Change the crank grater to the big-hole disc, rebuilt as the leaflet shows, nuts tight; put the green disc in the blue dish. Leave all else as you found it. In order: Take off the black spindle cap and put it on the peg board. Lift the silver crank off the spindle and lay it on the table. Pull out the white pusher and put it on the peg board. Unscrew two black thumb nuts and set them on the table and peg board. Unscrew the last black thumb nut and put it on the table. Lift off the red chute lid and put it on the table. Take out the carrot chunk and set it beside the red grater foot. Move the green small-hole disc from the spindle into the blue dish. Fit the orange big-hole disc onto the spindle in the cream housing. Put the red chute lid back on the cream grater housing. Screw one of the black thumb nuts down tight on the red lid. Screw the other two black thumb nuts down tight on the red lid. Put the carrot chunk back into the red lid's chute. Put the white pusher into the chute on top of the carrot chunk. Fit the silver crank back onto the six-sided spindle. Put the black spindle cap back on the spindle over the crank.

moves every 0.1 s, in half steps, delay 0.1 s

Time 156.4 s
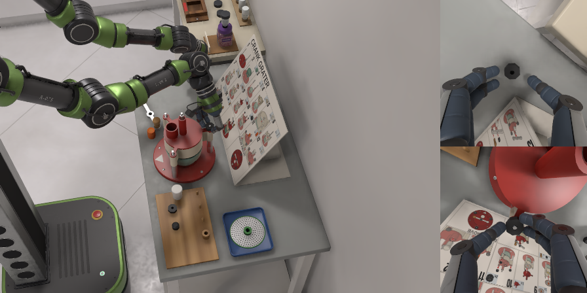C555 R500854517500600499435500576023t500480644i512517646m488522646e424778477 L489883598500600500577500564042t500530646i512470647m488471646e402787562

R496450468500496500500t500491501i500511501m500507500
R497474448500486500500t500492501
R492504425500476500500i500506501
R487528401500466500500
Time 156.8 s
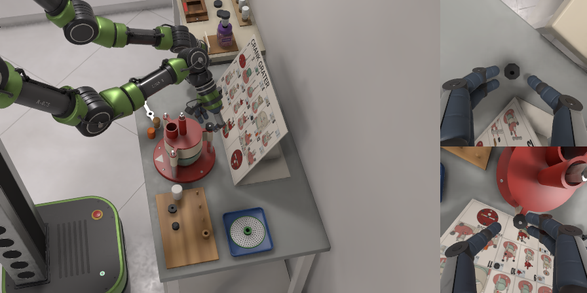C555 R500847512500600500432500573039t500471645i512527646m488529646e421782472 L489883598500600500577500564042t500530646i512470647m488471646e402787562

R480542385500460500500i500502500
R469550374500456500500t500499500
R459552374500454500500
R447554377500454500500
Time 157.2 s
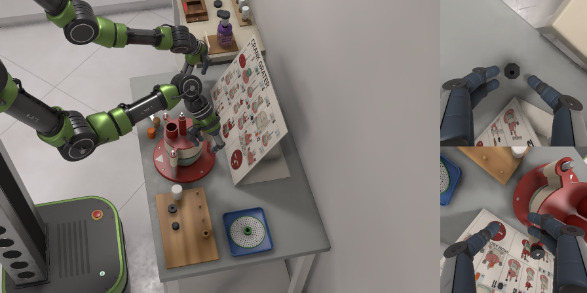C555 R496854494500600500417500556042t500470645i512529646m488529646e411791460 L489883598500600500577500564042t500530646i512470647m488471646e402787562

R436554382500454498500
R424554390500454498500
R415554399500454498500
R413552413500456500500
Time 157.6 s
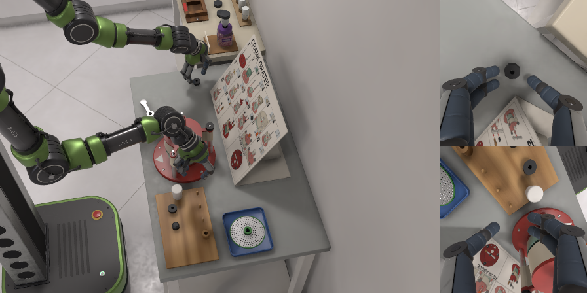C555 R484864473500600500404500529043t500470645i512529646m488529646e389798443 L489883598500600500577500564042t500530646i512470647m488471646e402787562

R418554427500462500500
R433560446500472500500
R450566463500482498500
R471566478
